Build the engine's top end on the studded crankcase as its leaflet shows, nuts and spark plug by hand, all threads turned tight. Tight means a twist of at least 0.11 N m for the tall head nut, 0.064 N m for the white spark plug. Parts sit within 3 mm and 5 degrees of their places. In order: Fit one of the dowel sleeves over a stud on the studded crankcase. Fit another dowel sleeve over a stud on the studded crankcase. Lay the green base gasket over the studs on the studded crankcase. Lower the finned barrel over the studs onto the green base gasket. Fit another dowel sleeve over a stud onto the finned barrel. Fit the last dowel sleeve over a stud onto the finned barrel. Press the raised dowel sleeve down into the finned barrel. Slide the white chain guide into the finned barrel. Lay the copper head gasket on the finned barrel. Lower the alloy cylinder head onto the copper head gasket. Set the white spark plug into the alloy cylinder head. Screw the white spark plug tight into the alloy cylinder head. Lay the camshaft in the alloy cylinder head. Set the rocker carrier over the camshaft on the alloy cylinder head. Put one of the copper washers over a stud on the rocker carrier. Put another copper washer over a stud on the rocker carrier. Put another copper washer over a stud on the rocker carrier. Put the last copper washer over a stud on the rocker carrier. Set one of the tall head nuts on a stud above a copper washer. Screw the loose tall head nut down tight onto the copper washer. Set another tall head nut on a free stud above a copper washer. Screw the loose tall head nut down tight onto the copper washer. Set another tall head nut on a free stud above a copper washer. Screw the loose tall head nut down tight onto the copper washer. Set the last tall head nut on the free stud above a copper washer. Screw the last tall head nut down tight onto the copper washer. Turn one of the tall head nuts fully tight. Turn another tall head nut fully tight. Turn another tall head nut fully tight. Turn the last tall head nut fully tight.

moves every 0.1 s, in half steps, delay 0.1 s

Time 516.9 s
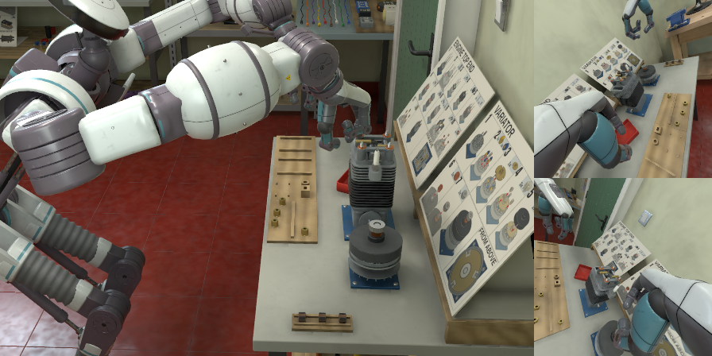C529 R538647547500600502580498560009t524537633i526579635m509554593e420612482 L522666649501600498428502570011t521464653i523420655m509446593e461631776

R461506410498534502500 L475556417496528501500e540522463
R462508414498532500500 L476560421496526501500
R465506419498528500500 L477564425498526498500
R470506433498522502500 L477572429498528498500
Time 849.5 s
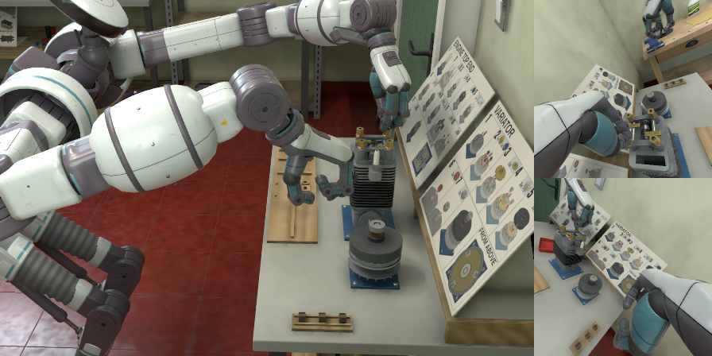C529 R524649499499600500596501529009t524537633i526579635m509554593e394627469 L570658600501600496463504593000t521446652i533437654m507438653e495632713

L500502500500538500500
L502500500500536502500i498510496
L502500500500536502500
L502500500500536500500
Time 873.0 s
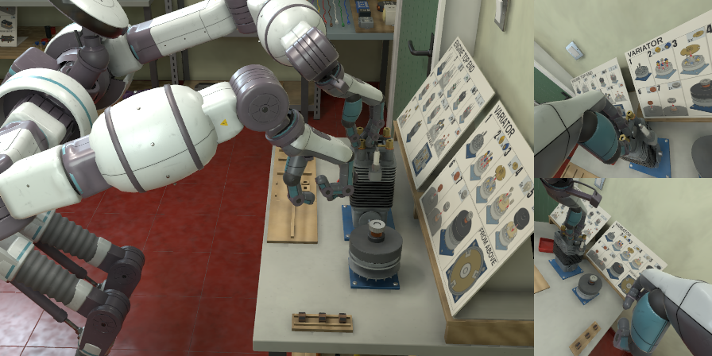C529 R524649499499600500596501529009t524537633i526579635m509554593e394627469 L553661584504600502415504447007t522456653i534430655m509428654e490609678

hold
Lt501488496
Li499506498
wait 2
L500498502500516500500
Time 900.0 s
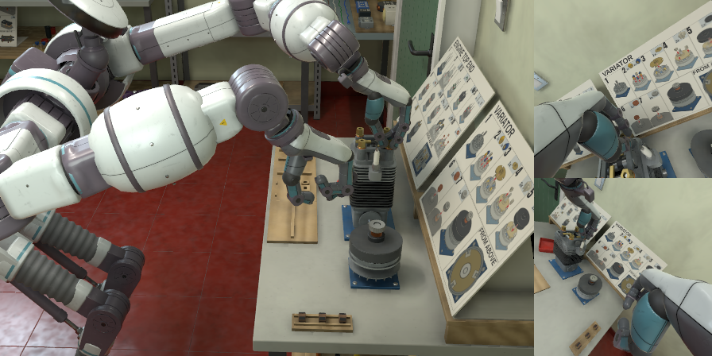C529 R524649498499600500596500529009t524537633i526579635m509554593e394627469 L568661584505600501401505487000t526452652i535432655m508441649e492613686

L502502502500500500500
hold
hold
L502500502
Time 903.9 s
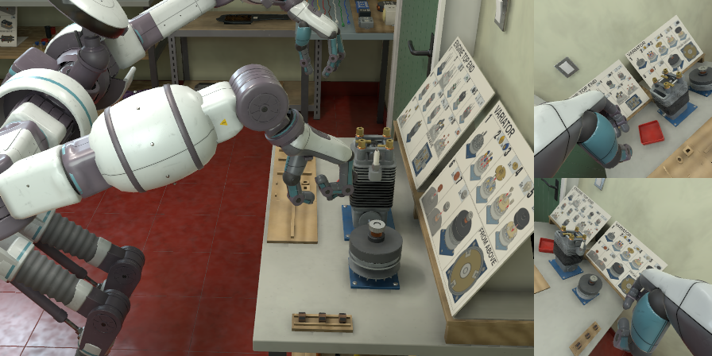C529 R524649499499600500596501529009t524537633i526579635m509554593e394627469 L533644654500600499403500522025t522464653i534420655m509419655e466615766

hold
L500500500
hold
hold
hold
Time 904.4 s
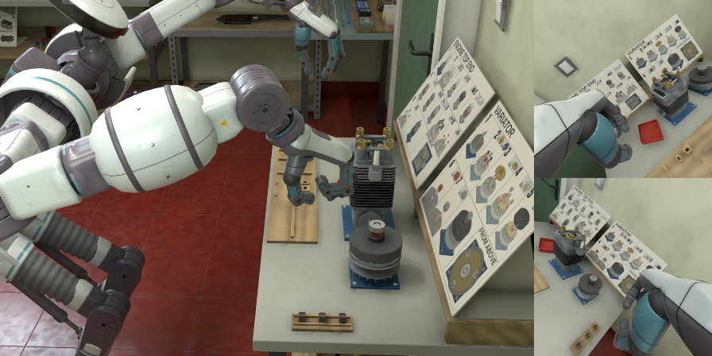C529 R524649499499600500596501529009t524537633i526579635m509554593e394627469 L533644654499600499403499522025t522464653i534420655m509419655e466615766

hold
hold
hold
hold
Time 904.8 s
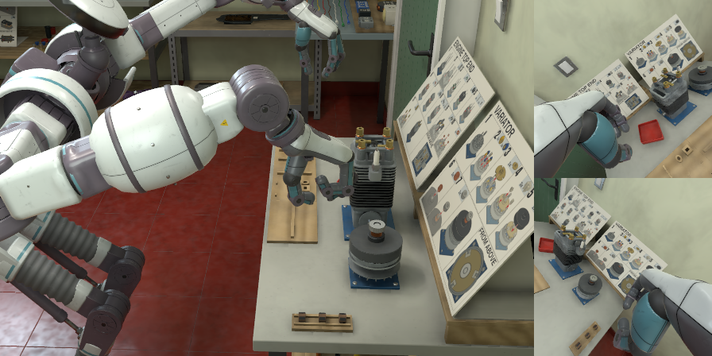C529 R524649499499600500596501529009t524537633i526579635m509554593e394627469 L533644654499600499403499522025t522464653i534420655m509419655e466615766

hold
hold
hold
hold
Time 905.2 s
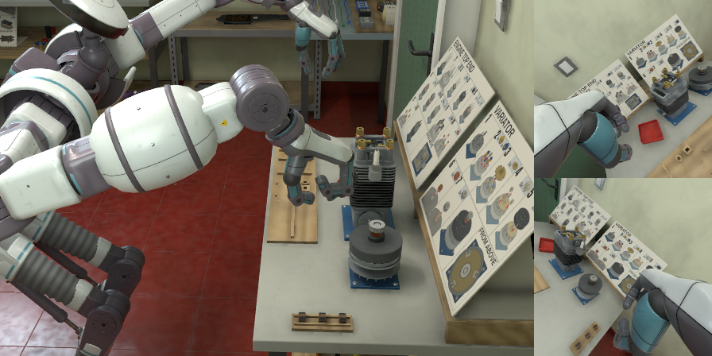C529 R524649499499600500596501529009t524537633i526579635m509554593e394627469 L533644654499600499403499522025t522464653i534420655m509419655e466615766

done
